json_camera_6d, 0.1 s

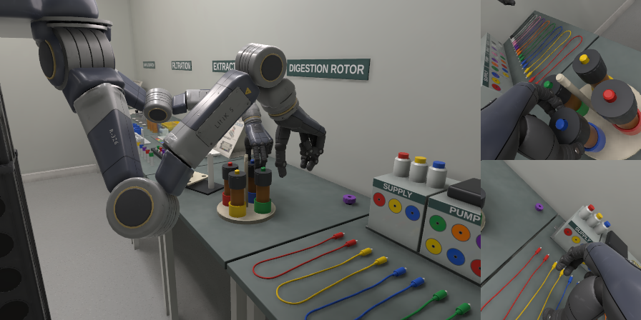R 115 14 688, 1 96 29, 78 -19 59, 57, tips 15 10 124, 24 83 125, 6 83 125, -10 40 66, -21 39 60. L 47 18 1077, 1 96 29, -34 -27 90, 47, tips 25 -14 124, 22 -78 125, 5 -73 124, -10 -43 56, -22 -42 51. Base. Camera 1245, -1 -96 -29
{"right": {"position": [0.115, 0.014, 0.688], "rotation": [-0.623, -0.223, 0.750, 0.782, -0.189, 0.594], "gripper": 0.057, "thumb": [0.015, 0.010, 0.124], "index": [0.024, 0.083, 0.125], "middle": [0.006, 0.083, 0.125], "ring": [-0.010, 0.040, 0.066], "little": [-0.021, 0.039, 0.060]}, "left": {"position": [0.047, 0.018, 1.077], "rotation": [-0.942, 0.102, -0.320, -0.335, -0.271, 0.902], "gripper": 0.047, "thumb": [0.025, -0.014, 0.124], "index": [0.022, -0.078, 0.125], "middle": [0.005, -0.073, 0.124], "ring": [-0.010, -0.043, 0.056], "little": [-0.022, -0.042, 0.051]}, "base": [0.000, 0.000, 0.000]}

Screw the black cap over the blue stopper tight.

{"right": {"position": [0.114, 0.014, 0.687], "rotation": [-0.623, -0.222, 0.750, 0.782, -0.189, 0.593], "gripper": 0.057, "thumb": [0.014, 0.011, 0.124], "index": [0.024, 0.083, 0.125], "middle": [0.006, 0.083, 0.125], "ring": [-0.010, 0.040, 0.066], "little": [-0.021, 0.039, 0.060]}, "left": {"position": [0.046, 0.019, 1.077], "rotation": [-0.942, 0.101, -0.320, -0.335, -0.272, 0.902], "gripper": 0.052, "thumb": [0.025, -0.011, 0.123], "index": [0.022, -0.082, 0.125], "middle": [0.005, -0.077, 0.124], "ring": [-0.011, -0.043, 0.056], "little": [-0.022, -0.042, 0.050]}, "base": [0.000, 0.000, 0.000]}
